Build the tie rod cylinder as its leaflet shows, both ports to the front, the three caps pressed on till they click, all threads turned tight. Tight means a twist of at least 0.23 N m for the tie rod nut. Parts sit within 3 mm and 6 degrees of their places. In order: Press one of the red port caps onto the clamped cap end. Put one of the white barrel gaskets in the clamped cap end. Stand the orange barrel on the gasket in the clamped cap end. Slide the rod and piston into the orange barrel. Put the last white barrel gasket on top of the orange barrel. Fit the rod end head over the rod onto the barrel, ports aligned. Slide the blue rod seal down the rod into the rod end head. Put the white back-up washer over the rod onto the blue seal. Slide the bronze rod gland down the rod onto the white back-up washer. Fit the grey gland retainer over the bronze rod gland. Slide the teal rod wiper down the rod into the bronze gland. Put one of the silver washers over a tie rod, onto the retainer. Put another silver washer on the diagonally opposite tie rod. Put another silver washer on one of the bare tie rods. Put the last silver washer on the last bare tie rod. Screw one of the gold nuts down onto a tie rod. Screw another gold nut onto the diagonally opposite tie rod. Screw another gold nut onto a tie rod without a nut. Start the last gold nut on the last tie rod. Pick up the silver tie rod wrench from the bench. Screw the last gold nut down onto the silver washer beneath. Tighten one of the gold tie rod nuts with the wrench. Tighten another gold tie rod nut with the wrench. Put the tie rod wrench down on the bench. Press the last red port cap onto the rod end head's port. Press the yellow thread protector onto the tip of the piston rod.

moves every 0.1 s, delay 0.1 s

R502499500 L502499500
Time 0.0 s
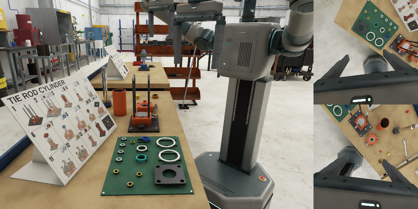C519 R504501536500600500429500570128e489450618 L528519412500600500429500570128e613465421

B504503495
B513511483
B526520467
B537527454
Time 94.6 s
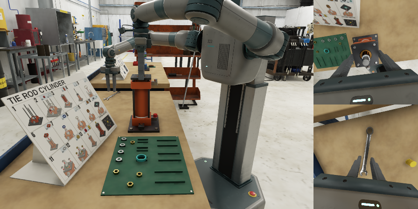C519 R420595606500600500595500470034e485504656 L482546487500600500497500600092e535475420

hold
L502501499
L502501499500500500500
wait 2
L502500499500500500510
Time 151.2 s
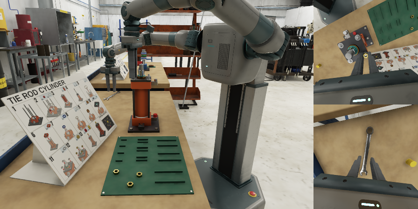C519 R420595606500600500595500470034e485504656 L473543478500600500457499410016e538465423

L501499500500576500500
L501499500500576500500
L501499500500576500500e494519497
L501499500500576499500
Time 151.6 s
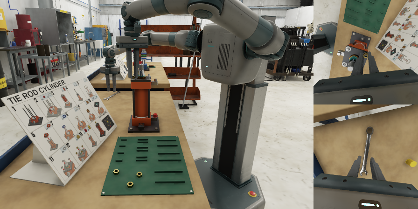C519 R420595606500600500595500470034e485504656 L473543478499600500408499461016e537470421

L501499500500576499500
L501499500500576500500
L501499500500576500500
L501499500500576500500e495514500
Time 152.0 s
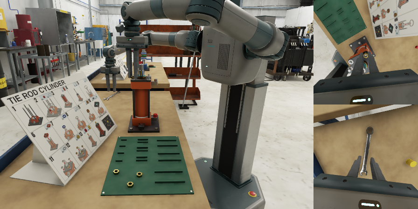C519 R420595606500600500595500470034e485504656 L473543478500600500414500550016e535477419

L501499500500575500500
L501499500500575500500
L501499500500576500500
L501499500500576500500
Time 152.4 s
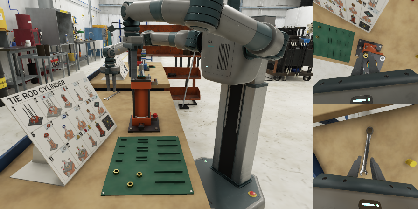C519 R420595606500600500595500470034e485504656 L473543478500600500477500597016e534481418

L501499500500576500500
L501499500499572500500
L501499500500553500500
L501499500500531500500
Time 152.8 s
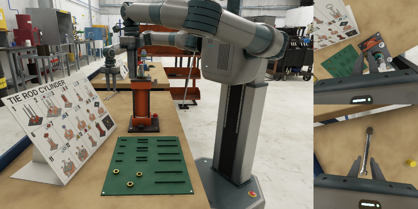C519 R420595606500600500595500470034e485504656 L473543478500600500545500589016e533484418

hold
hold
hold
hold
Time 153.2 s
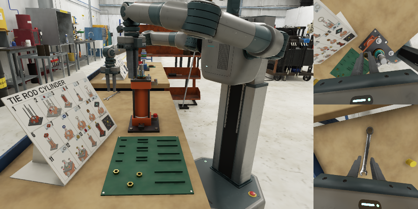C519 R420595606500600500595500470034e485504656 L473543478500600500561500579016e533485418

L501499500500476501510e500493502
L501499500500451501509
L502499500500431500500
L503499500500423500500
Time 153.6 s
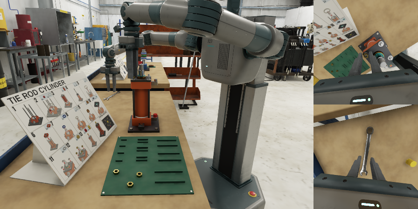C519 R420595606500600500595500470034e485504656 L473543478500600500527500596025e534483418

L502499500500421500500
L502499499500420500500e502488503
L502499500501420500500
L501498500501419501500
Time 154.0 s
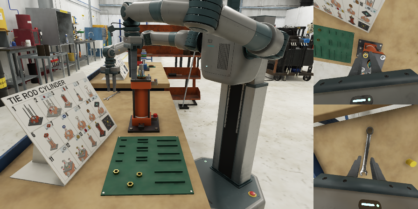C519 R420595606500600500595500470034e485504656 L473543478500600500444500583025e534479419

L501499499500419501500e503484504
L502499500500419500500
L502499499500420500500
L502499500501420500500
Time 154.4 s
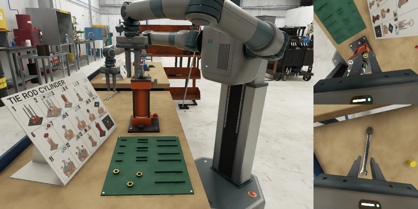C519 R420595606500600500595500470034e485504656 L473543478500600500402500521025e535475420

L501499499500420501500e503483506
L501499500500419501500
L501499500500419501500
L502498500501419501500
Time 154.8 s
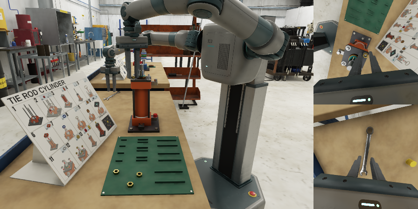C519 R420595606500600500595500470034e485504656 L473543478500600500428500431025e537468422

L501498499501420501500e504480509
L502499499501420500500
L502499499500420500500
L501499500500419500500
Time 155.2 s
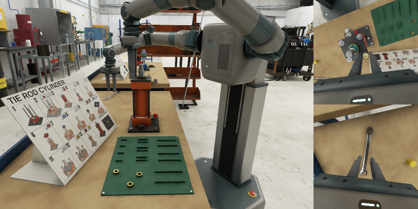C519 R420595606500600500595500470034e485504656 L473543478500600500496500400025e538463424

L501498500500419500500e503477517
L501498500500419500500
L502499499500420501500
L502499499500424501500
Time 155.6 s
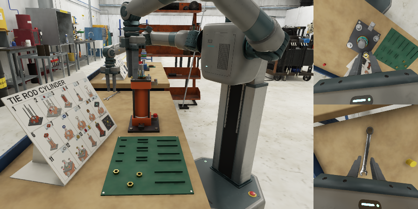C519 R420595606500600500595500470034e485504656 L473543478500600500581500441025e540454429

L502499499500444501500
L501499500500471500475
L501499500500510500500
L501499499500543500500
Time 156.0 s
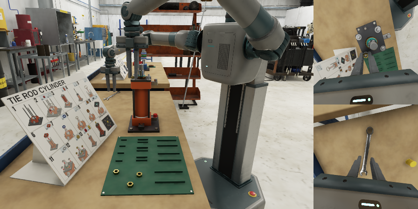C519 R420595606500600500595500470034e485504656 L473543478500600500598500480016e541450432

L501499499500565500500
L501499499500576500500e493525485
L501499499500579500500
L501499500500580500500
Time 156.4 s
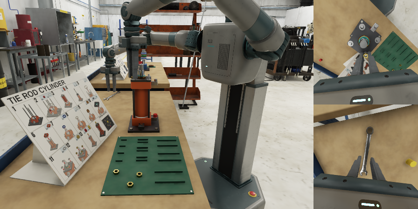C519 R420595606500600500595500470034e485504656 L473543478500600500559500419016e539457427

L501499500500580500500
L501499500500580500500
L501499500500581500500e493524491
L501499500500581500500
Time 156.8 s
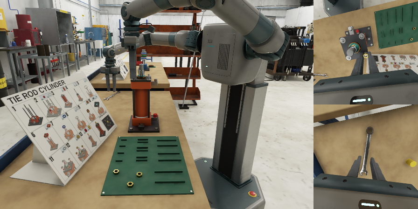C519 R420595606500600500595500470034e485504656 L473543478500600499476500403016e538464423

L501499500500581500500
L501499500500580500500
L501499500500580500500e494520496
L501499500500580500500
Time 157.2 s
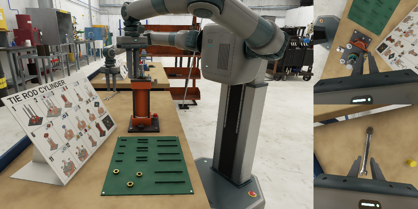C519 R420595606500600500595500470034e485504656 L473543478500600500410499456016e536471421

L501499501500581499500
L501499501500581499500
L501499501500581499500
L501499501500581500500e495517499
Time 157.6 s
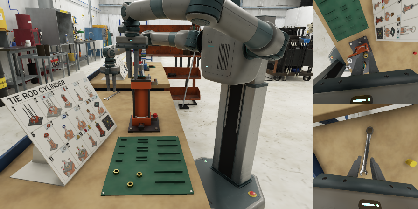C519 R420595606500600500595500470034e485504656 L473543478500600500409500541016e535477419

L501499501500580500500
L501499501500580500500
L502499500500580500500
L502499500500581500500
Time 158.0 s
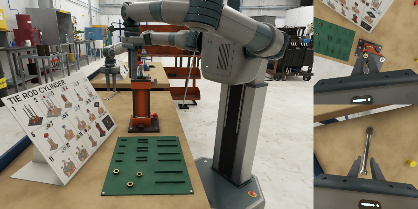C519 R420595606500600500595500470034e485504656 L473543478500600500472500596016e534481419

L502499500500580500500e496511501
L502499500500576500500
L502499500500557500500
hold
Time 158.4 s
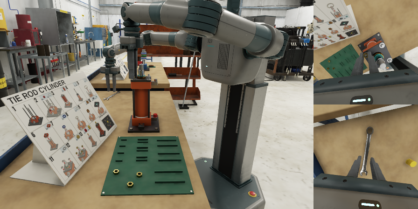C519 R420595606500600500595500470034e485504656 L473543478500600500550500586016e533484418

hold
hold
hold
hold
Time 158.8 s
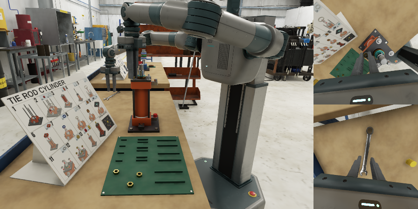C519 R420595606500600500595500470034e485504656 L473543478500600500561500579016e533485418

L502499500500478500510
L502499500500454500509
L501499500500434500500
L501499500500425500500e501488504
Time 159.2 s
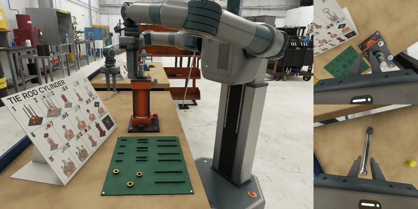C519 R420595606500600500595500470034e485504656 L473543478500600500528500596025e534484418

L501499500500422500500
L501498499500420500500
L502499500500420500500
L502499500501419500500
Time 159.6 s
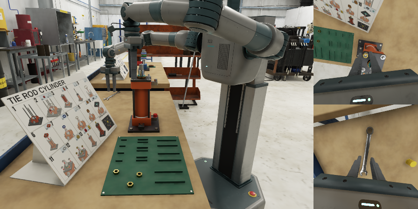C519 R420595606500600500595500470034e485504656 L473543478500600500456500590025e534480419

L502499499500419501500e502486504
L502499500501419501500
L501499499500420501500
L501499500501420500500e502484506
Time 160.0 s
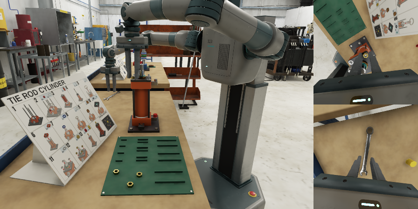C519 R420595606500600500595500470034e485504656 L473543478500600500401500513025e535475420

L501499499501420500500
L501498500500419500500
L502499500500419500500
L502498500500419501500
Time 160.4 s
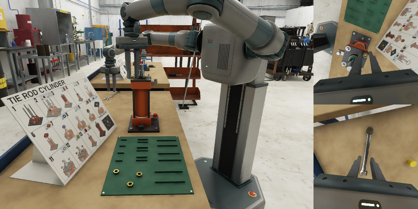C519 R420595606500600500595500470034e485504656 L473543478500600500426500432025e536469422

L502499499500420501500e503480509
L502499499500420501500
L501499499500420501500
L501499500500419500500
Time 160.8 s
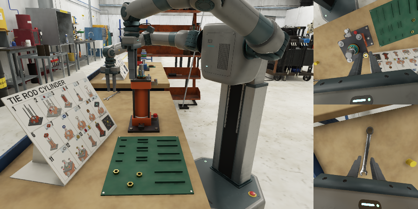C519 R420595606500600500595500470034e485504656 L473543478500600500504500400025e538463424

L501498500500419500500e503478516
L501499500500419500500
L501498499500420501500
L502499499500422501500
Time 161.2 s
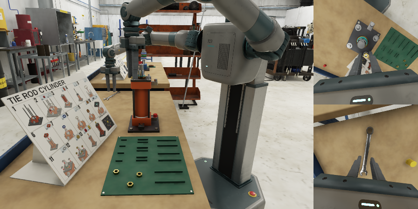C519 R420595606500600500595500470034e485504656 L473543478500600500579500439025e539455429

L502499499500441501500
L502499499500468500475
L501499499500507500500
L501499500500540500500e495514493
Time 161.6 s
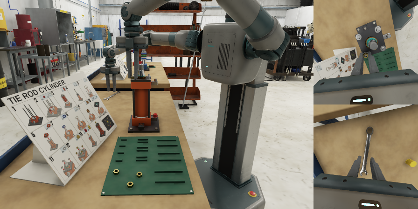C519 R420595606500600500595500470034e485504656 L473543478500600500598500480016e540451431

L501499500500564500500
L501499500500575500500
L501499500500579500500
L501499500500580500500
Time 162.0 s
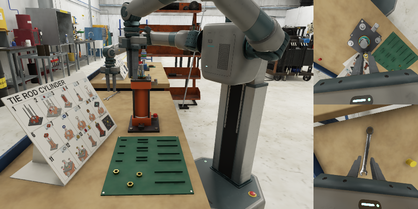C519 R420595606500600500595500470034e485504656 L473543478500600500560500420016e539458427

L501499500500580500500e493525489
L501499500500581500500
L501499500500581500500
L501499500500581500500
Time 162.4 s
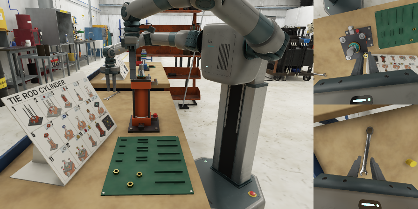C519 R420595606500600500595500470034e485504656 L473543478500600499477499403016e537465423

L501499500500580500500e494522494
L501499500500580499500
L501499500500580499500
L501499500500581499500
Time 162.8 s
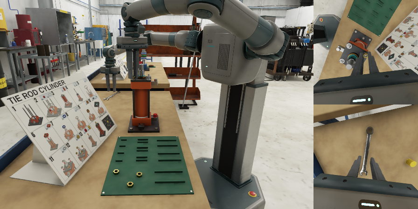C519 R420595606500600500595500470034e485504656 L473544478500600499411499454016e536471421

L501499500500581500500e495518497
L501499500500581500500
L501499500500581499500
L501499500500581499500
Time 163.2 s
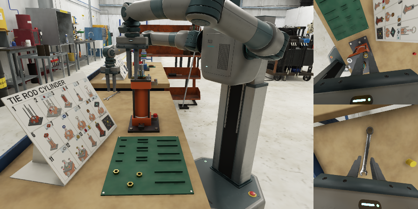C519 R420595606500600500595500470034e485504656 L473544478499600500408500539016e535477419

L501499500500581499500
L501499500500580500500e495515500
L501499500500579500500
L501499500500578500500
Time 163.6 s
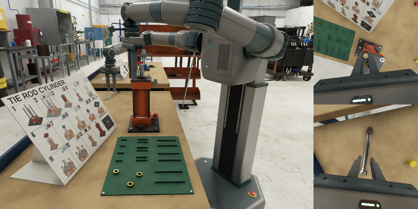C519 R420595606500600500595500470034e485504656 L473544478500600500471500596016e534482418

L501499500500578500500
L501499500500577500500
L501499500500561500500
L501499500500538500500
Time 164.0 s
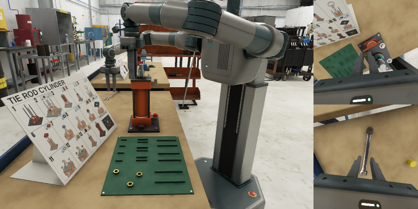C519 R420595606500600500595500470034e485504656 L473544478500600500549500587016e533486418

hold
hold
hold
hold
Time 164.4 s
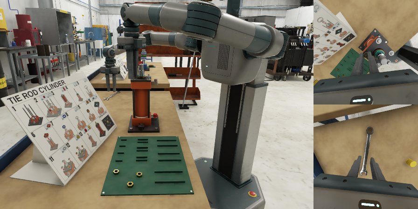C519 R420595606500600500595500470034e485504656 L473544478500600500562500579016e533486418

L501499500500477500510e500495502
L501499500500453501509
L502499500500433500500
L502499500500425500500
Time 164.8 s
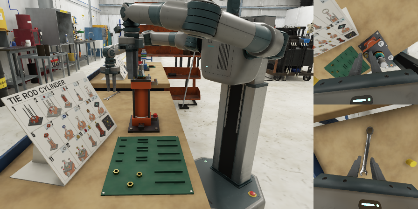C519 R420595606500600500595500470034e485504656 L473544478500600500538500592025e533485418

L502499500500422500500e502487503
L502499500500420500500
L502499499500420500500
L502499500501419501500
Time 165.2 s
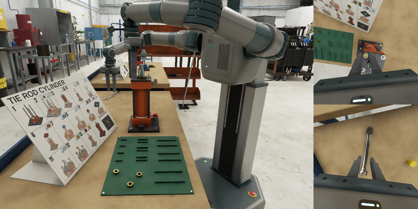C519 R420595606500600500595500470034e485504656 L473544478500600500447500585025e534480419

L501499499500420501500
L501499500500419501500e502485505
L502499500501420500500
L501498500501419500500
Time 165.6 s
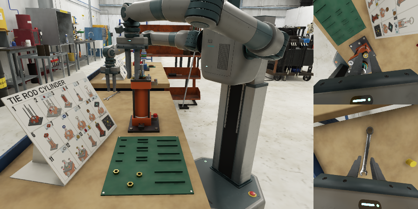C519 R420595606500600500595500470034e485504656 L473544478500600500401500514025e535475420

L502499500501419500500
L501498499500419501500e503482507
L502499499500420500500
L502499499500420501500
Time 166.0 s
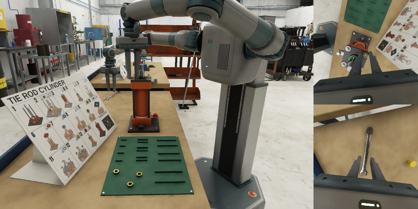C519 R420595606500600500595500470034e485504656 L473544478500600500426500433025e536470421

L502499500500420500500
L501498500500419501500e503479511
L501499500500419501500
L501498499500419501500
